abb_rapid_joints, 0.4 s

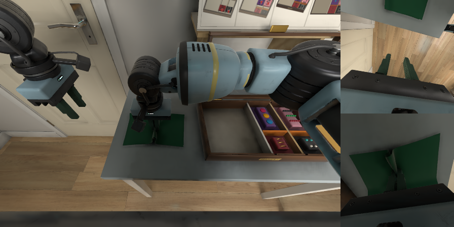R joints 129 5 -97 92 -86 83 -92, 462 54 14, 0 0 -100, 1 100 0, 3. L joints 144 57 -97 116 -77 94 -32, 458 272 115, 0 1 -100, -100 1 0, 36. Torso joints 297. Base. Head 0 52. Camera 222 0 391, 62 0 -78, 0 -100 0
T_ROB_R: MoveAbsJ [128.6,4.8,-96.8,92.1,-85.8,83.4,-92.3], vmax, fine, tool0;
T_ROB_R: g_MoveTo 3.4;
T_ROB_L: MoveAbsJ [143.6,57.5,-97.3,116.4,-76.6,94.0,-31.6], vmax, fine, tool0;
T_ROB_L: g_MoveTo 35.5;
Set_torso [297.2];
Set_base [0.0,0.0,0.0];
Set_head [0.0,51.5];

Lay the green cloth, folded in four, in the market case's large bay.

T_ROB_R: MoveAbsJ [128.4,4.9,-97.1,92.3,-86.1,83.3,-92.3], vmax, fine, tool0;
T_ROB_R: g_MoveTo 0.0;
T_ROB_L: MoveAbsJ [143.5,57.4,-97.3,116.3,-76.6,94.0,-31.7], vmax, fine, tool0;
Set_base [0.1,-0.2,0.0];
